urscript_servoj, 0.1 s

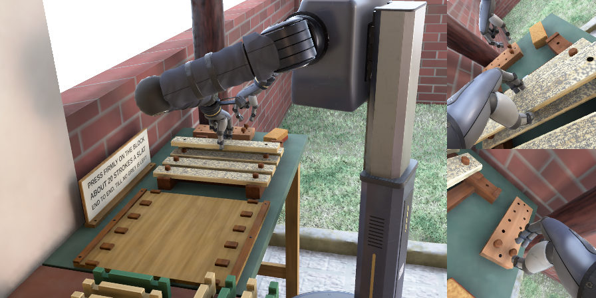R joints 45 66 -74 110 39 -42 43, 498 -280 66, 0 0 -100, 96 28 0, 23, tips 15 28 124, 23 66 125, 6 66 125, -10 40 66, -22 39 60. L joints 69 30 -101 107 60 -40 11, 425 -19 77, -1 1 -100, -28 96 1, 44, tips 15 -16 124, 24 -76 126, 7 -76 126, -10 -42 56, -22 -42 51. Torso joints 774. Base. Camera -424 1211 691, 52 -76 -39, -83 -55 -5
servoj([0.7880, 1.1529, -1.2865, 1.9163, 0.6759, -0.7327, 0.7564]) # right
rq_move(193) # right
set_thumb([0.015, 0.028, 0.124]) # right
set_index([0.023, 0.066, 0.125]) # right
set_middle([0.006, 0.066, 0.125]) # right
set_ring([-0.010, 0.040, 0.066]) # right
set_little([-0.022, 0.039, 0.060]) # right
servoj([1.2105, 0.5319, -1.7545, 1.8592, 1.0445, -0.6918, 0.1882]) # left
rq_move(137) # left
set_thumb([0.015, -0.016, 0.124]) # left
set_index([0.024, -0.076, 0.126]) # left
set_middle([0.007, -0.076, 0.126]) # left
set_ring([-0.010, -0.042, 0.056]) # left
set_little([-0.022, -0.042, 0.051]) # left
set_torso([0.774])
set_base([0.000, 0.000, 0.0000])

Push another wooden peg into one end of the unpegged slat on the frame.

servoj([0.7888, 1.1543, -1.2864, 1.9178, 0.6778, -0.7329, 0.7557]) # right
set_little([-0.021, 0.039, 0.060]) # right
servoj([1.2134, 0.3763, -1.7345, 1.7296, 1.0562, -0.7121, 0.2122]) # left
rq_move(176) # left
set_thumb([0.017, -0.040, 0.119]) # left
set_index([0.023, -0.063, 0.124]) # left
set_middle([0.006, -0.063, 0.122]) # left
set_ring([-0.010, -0.041, 0.057]) # left
set_little([-0.021, -0.042, 0.051]) # left
set_torso([0.773])
set_base([0.000, 0.000, 0.0001])
